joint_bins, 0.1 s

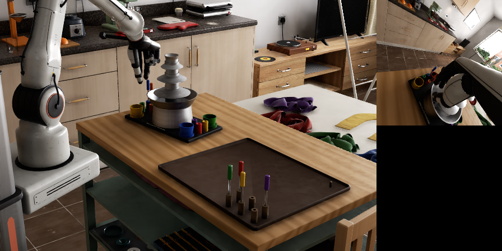R joints -6 13 109 23 21 -46, 686 120 1084, 10 -1 -99, 93 37 9, 22, tips 20 45 177, 34 87 178, 9 88 178, -14 59 87, -30 57 78. Torso joints 595. Base. Camera -938 -1165 1703, 78 51 -37, 55 -84 0

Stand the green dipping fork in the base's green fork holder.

135 120 138 141 130 107 42 128 128 128 128 128 128 128 128 128 128 128 128 128 128 128 128 128 128 128
